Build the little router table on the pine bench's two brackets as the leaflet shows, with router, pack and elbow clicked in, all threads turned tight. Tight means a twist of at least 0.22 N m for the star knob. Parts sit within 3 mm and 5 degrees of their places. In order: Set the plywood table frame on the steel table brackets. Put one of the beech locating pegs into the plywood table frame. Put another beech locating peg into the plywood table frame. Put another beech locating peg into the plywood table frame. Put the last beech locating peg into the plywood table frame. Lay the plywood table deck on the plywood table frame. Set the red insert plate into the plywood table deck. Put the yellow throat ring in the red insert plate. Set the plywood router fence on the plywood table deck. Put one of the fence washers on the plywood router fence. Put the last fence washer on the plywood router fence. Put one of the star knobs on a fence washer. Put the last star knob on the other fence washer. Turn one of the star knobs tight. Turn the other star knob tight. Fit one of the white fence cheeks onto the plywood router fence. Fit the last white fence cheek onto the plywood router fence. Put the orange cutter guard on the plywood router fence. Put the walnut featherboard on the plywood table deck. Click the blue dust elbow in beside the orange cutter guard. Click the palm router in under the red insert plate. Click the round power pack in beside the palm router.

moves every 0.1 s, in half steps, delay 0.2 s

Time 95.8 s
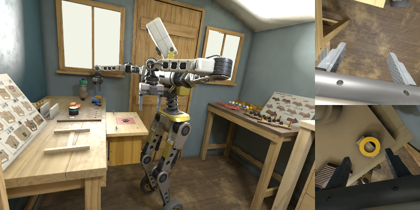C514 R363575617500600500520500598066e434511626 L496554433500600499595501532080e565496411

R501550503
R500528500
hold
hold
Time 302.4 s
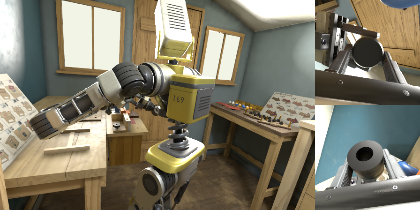C514 R457548490409458494461579548055e570550522 L459549489541498591425443533070e417554369

L494500485
L483502458
L476504441496508507500
L480508442487524521500
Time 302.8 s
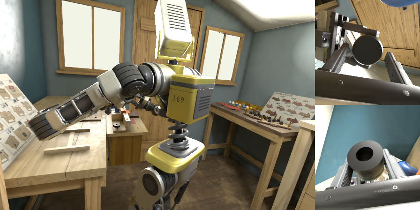C514 R457548491409458494461579548055e570550522 L457550485541498591425443533070e419556365

R502504518497504501500 L495506460476536532500
R505514546496508501500 L512500483469538540500
R512520576494512500500 L527496501465534547500
R518524597490518499500 L536496512464528551500
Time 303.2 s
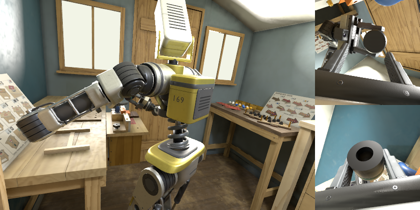C514 R458550497409458499463580548055e571549522 L457550476560527576453435560070e413547362

R525524606489520501500 L538498519463524553500
R531520608489518502500 L538498524462524555500
R534516609488518504500 L539502528462522555460
R541512607487518506500e516478503 L538508530463522553460
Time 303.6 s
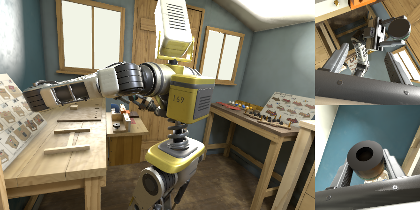C514 R463554517410458512468583546055e576545522 L464550480555563555486442580070e406530385

R547508603489516507500 L534518531465522553460
R552504600489514509500 L527530532466522556470
R557500598488514511500 L518550534466522556500
R563496594487512513500 L508570532470522555500
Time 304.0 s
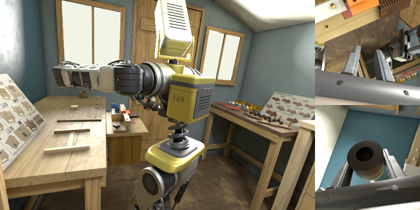C514 R473556539415455526469585542055e580541522 L471554487529592526520467592000e414514414

R566494590485510514500 L493586527478520552500e570484579
R571492588484508516500 L480594521488516542500
R575490583480504516500 L474586514495512532500
R579492578474498521500e515474499 L475570506499510521500
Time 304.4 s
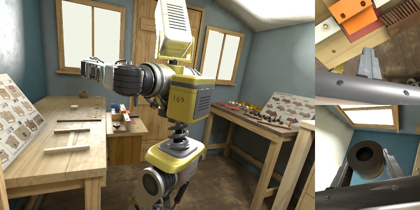C514 R487555559422450538463586535055e584537522 L470571493495600507540495591000e429511432

R580500570464494524500 L482546502501506511500
R571514558455488527500 L494522500501502504500
R553530542446482528500
R530544525440480526500
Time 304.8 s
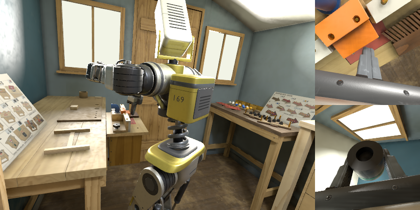C514 R504556574428449547447584511055e588533522 L466582494485599507545500589000e431514434

R509556510438480521500
R495566496438482519500
R484572486437484517500
R478580478435484516500
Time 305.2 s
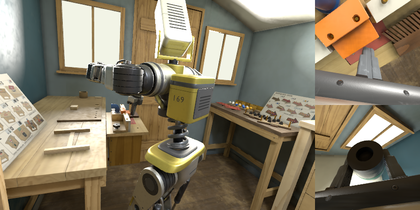C514 R508567577428460558435569467055e588535521 L467582494484599507545500589000e431514434

R474582470434486513500
R472586465435488511500
R470588458434490509500
R470590452434492507500
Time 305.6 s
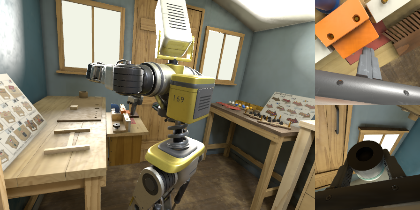C514 R502585571425483564435537434055e587539520 L467582494485599507545500589000e431514434

R473588444435494505500e489514501
R475590438434496503500
R475586432434498503500
R479586425432500500500
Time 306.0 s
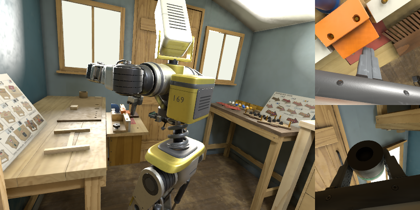C514 R496605560422512562437497422055e584543520 L467582494485599507545500589000e431514434

R484582423433500498500
R487578420433502498500
R491574415434506496500
R494568411434506494500
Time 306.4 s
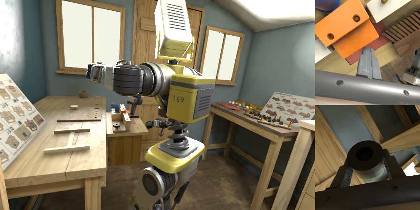C514 R492623543423541549437459434055e583547518 L467582494485599507545500589000e431514434

R499560411435508492500
R503554412435510492500
R505546413435512492500
R506538415434512490500
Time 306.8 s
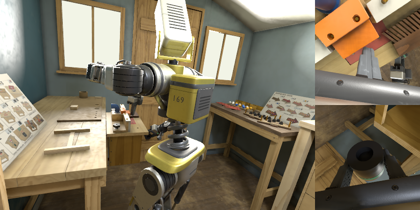C514 R492637524428564528431437465055e581550517 L467582494485599507545500589000e431514434

R506530420436516491500
R507524424436518491500
R507516430438520489500
R505506442438522489500
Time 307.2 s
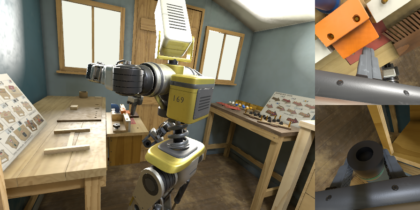C514 R493644506434575501425434506055e577551518 L467582494485599507545500589000e431514434

R500498449437526491500
R498492461439528494500
R495486473441530494500
R489482488442534495500
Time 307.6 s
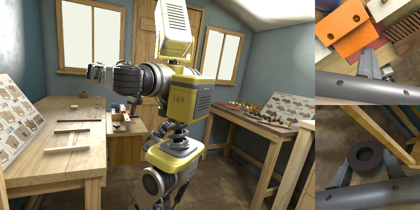C514 R493644495437574478427452548055e573549521 L467582494485599507545500589000e431514434

R484474505446538498500
R481470525447540501500
R481466544449542506500
R479462561455542508500e519498494
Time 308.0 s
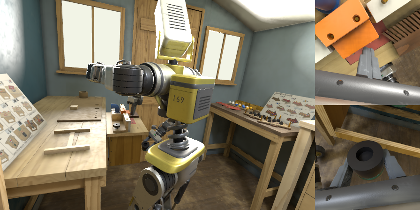C514 R490639495430563467444480581055e571547523 L467582494485599507545500589000e431514434

R484464564461540508500e519498494
R487470561470534509500
R491478544480522508500
R497490520492510504500
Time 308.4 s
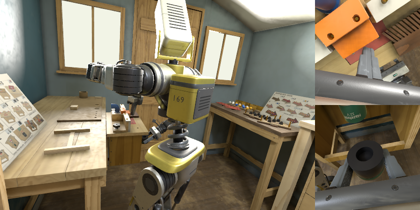C514 R486632509417549473471504596055e574547522 L467582494485599507545500589000e431514434

hold
hold
hold
hold
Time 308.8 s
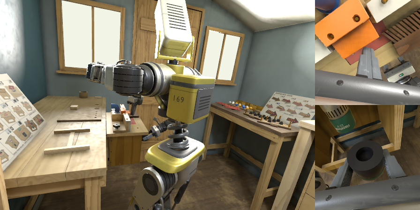C514 R486631511415547475475507597055e575547522 L467582494485599507545500589000e431514434

R476508496511498493500 L500520500
R450516491524498485500 L498540499
R432518489529496483500 L498544499
R429520491532496481500 L499532502502500501500
R430522489529498483500 L499524502
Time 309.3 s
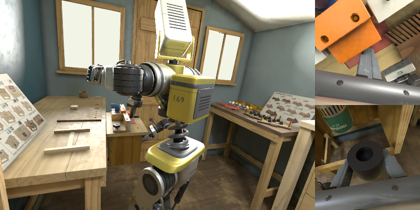C514 R477634510420557481474496596055e570549522 L466588494485599507545500589000e431518434

R431524485524498485500 L498520499
R437532480506500494500 L500518500
R442538472490502503500 L500520500
R456542462478504509500 L500522500
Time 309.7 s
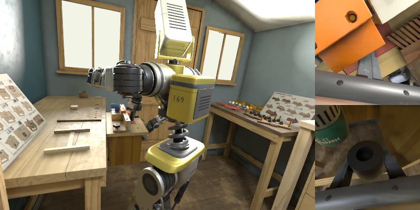C514 R462639506427567489471484594055e557556520 L466592494484598508545500590000e432520434

R470538452474502514500
R485520451476500519500
R496502450480496523500
R498490457486492523500
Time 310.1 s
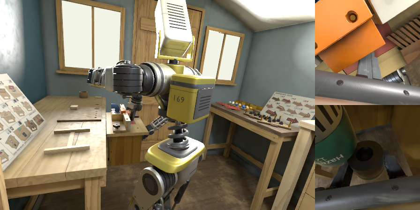C514 R455647496420557480473497596055e549565513 L466592494484598508545500590000e432520434

R495484465491490520500
R496484480495494513500
R498486495
R500488500
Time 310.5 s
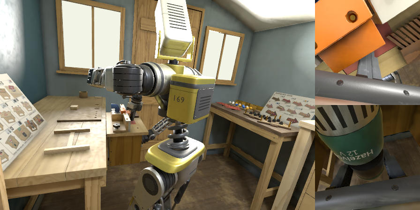C514 R454644489414543471468500595055e551568509 L466592494484598508545500589000e432520434

R499488502
R499492502
hold
hold
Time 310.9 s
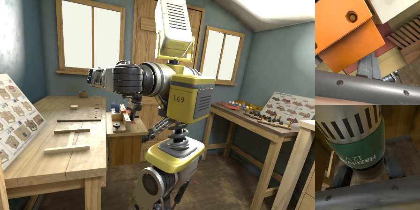C514 R454642489415544472468500595055e552567510 L466592494484598508545500589000e432520434

R500496500
R502496501
R502494501
R502488501
R502482501
R502476501
R502472501
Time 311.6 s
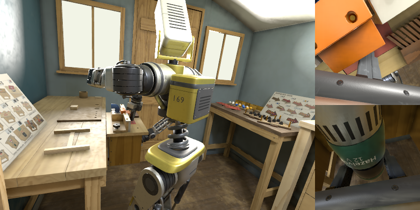C514 R454642489415545472469500595055e552567511 L466592494484598508545500589000e432520434

R500466500
R500466500
hold
hold
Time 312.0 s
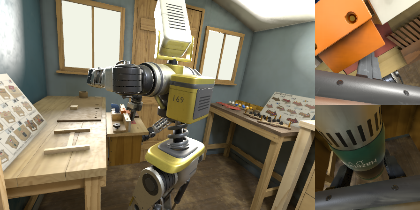C514 R455641489416547472469500595055e553566512 L466592494485599508545500589000e432520434

R500482500
R500490500
R500500500
R500506500
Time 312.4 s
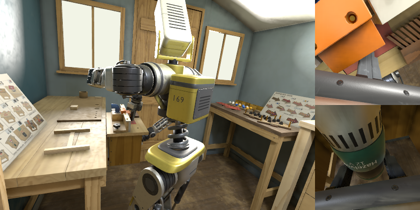C514 R454640489415545472469500595055e553566512 L466592494484598508545500589000e432520434

hold
R502504501
R503500499
R503498499499500502500
hold
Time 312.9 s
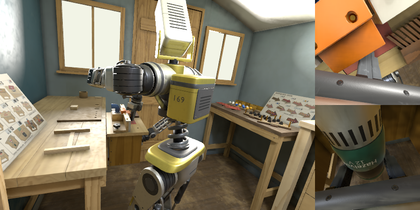C514 R454640489414543471468500595055e553566511 L466592494484598508545500589000e432520434

R502496501
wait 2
R502492501
R502486501
R502480501499498504500
R500476500498498506500
hold
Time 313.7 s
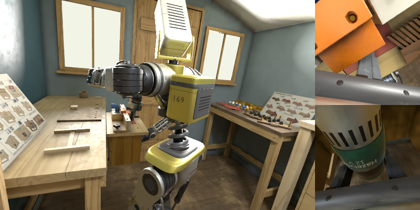C514 R454640489415544472469500595055e553566511 L466592494485598508545500589000e432520434

R500476500
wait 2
R500484500499500504500
R500492500499500502500
R500498500
R500502500
